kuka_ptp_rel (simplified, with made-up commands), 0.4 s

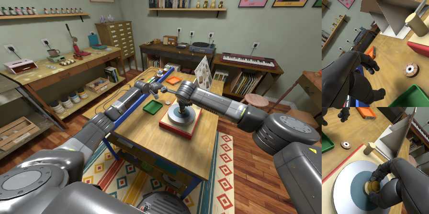R joints 83 4 -86 76 47 -81 76, 542 73 129, 0 0 -100, 100 -3 0, 20, tips 11 30 123, 24 63 125, 7 67 126, -10 41 58, -21 41 53. L joints 53 31 -37 63 49 -40 -15, 695 275 86, 41 3 -91, -84 41 -36, 43, tips 15 -18 124, 24 -76 126, 6 -76 125, -10 -40 66, -21 -40 59. Torso joints 328. Base. Camera 60 31 577, 69 25 -68, 34 -94 0

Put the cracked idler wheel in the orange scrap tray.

R: PTP_REL {A1 -0.17, A2 -1.47, A3 0.24, A4 -1.37, A5 -0.88, A6 -2.98, A7 3.99}
R: GRIP(5.2)
R: SET_thumb({thumb_x 3.6, thumb_y 0.1, thumb_z -0.3})
R: SET_ring({ring_x 0.1, ring_y 0.7, ring_z -1.0})
R: SET_little({little_x -0.4, little_y 1.0, little_z -1.4})
L: PTP_REL {A1 -0.02, A2 -0.01, A3 0.00, A4 0.14, A5 -0.16, A6 -0.07, A7 0.15}
L: GRIP(42.6)
